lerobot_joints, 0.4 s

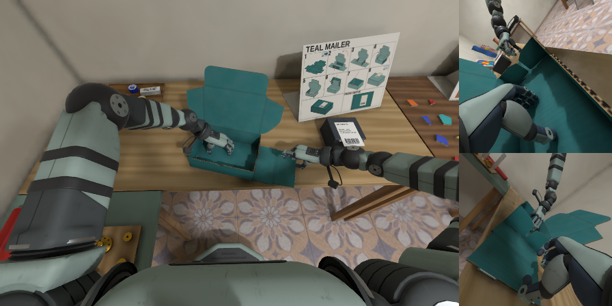R joints 102 68 36 103 -5 -24 -112, 453 -234 37, 17 33 -93, 42 83 37, 28, tips 13 11 90, 13 67 92, 5 37 62, -8 34 55. L joints 105 3 15 74 -25 -29 -79, 516 28 15, 1 -1 -100, 5 100 -1, 62, tips 13 -2 105, 18 -76 105, 3 -77 105, -11 -76 102. Torso joints 725. Base. Head -1 58. Camera 118 -2 644, 53 -1 -85, -2 -100 0
{"right_j1.pos": 101.7, "right_j2.pos": 67.9, "right_j3.pos": 36.5, "right_j4.pos": 103.2, "right_j5.pos": -5.4, "right_j6.pos": -23.6, "right_j7.pos": -111.9, "right_grip.pos": 35, "right_thumb_x.pos": 13.2, "right_thumb_y.pos": 11.3, "right_thumb_z.pos": 90.4, "right_index_x.pos": 12.9, "right_index_y.pos": 67.3, "right_index_z.pos": 91.5, "right_middle_x.pos": 5.2, "right_middle_y.pos": 36.7, "right_middle_z.pos": 61.8, "right_ring_x.pos": -8.4, "right_ring_y.pos": 34.1, "right_ring_z.pos": 55.3, "left_j1.pos": 104.5, "left_j2.pos": 3.1, "left_j3.pos": 15.2, "left_j4.pos": 74.4, "left_j5.pos": -25.4, "left_j6.pos": -28.8, "left_j7.pos": -79.0, "left_grip.pos": 77, "left_thumb_x.pos": 12.6, "left_thumb_y.pos": -2.1, "left_thumb_z.pos": 104.6, "left_index_x.pos": 17.6, "left_index_y.pos": -76.4, "left_index_z.pos": 105.2, "left_middle_x.pos": 3.4, "left_middle_y.pos": -76.5, "left_middle_z.pos": 105.3, "left_ring_x.pos": -10.6, "left_ring_y.pos": -76.4, "left_ring_z.pos": 102.4, "t1.pos": 725.3, "forward.pos": 0.0, "left.pos": 0.0, "turn_left.pos": 0.0, "pan.pos": -1.3, "tilt.pos": 58.0}

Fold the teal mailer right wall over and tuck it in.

{"right_j1.pos": 99.3, "right_j2.pos": 65.5, "right_j3.pos": 36.8, "right_j4.pos": 100.2, "right_j5.pos": -2.2, "right_j6.pos": -22.4, "right_j7.pos": -112.8, "right_grip.pos": 35, "right_thumb_x.pos": 13.8, "right_thumb_y.pos": 11.2, "right_thumb_z.pos": 90.6, "right_index_x.pos": 12.8, "right_index_y.pos": 67.2, "right_index_z.pos": 91.5, "right_middle_x.pos": 5.2, "right_middle_y.pos": 36.7, "right_middle_z.pos": 61.9, "right_ring_x.pos": -8.4, "right_ring_y.pos": 34.1, "right_ring_z.pos": 55.4, "left_j1.pos": 102.4, "left_j2.pos": 2.7, "left_j3.pos": 15.2, "left_j4.pos": 72.8, "left_j5.pos": -25.1, "left_j6.pos": -29.0, "left_j7.pos": -79.0, "left_grip.pos": 58, "left_thumb_x.pos": 13.3, "left_thumb_y.pos": -11.3, "left_thumb_z.pos": 104.6, "left_index_x.pos": 17.6, "left_index_y.pos": -76.4, "left_index_z.pos": 105.3, "left_middle_x.pos": 2.1, "left_middle_y.pos": -84.9, "left_middle_z.pos": 106.9, "left_ring_x.pos": -10.6, "left_ring_y.pos": -76.6, "left_ring_z.pos": 102.4, "t1.pos": 723.7, "forward.pos": 0.1, "left.pos": 0.2, "turn_left.pos": 0.0, "pan.pos": -1.3, "tilt.pos": 58.0}
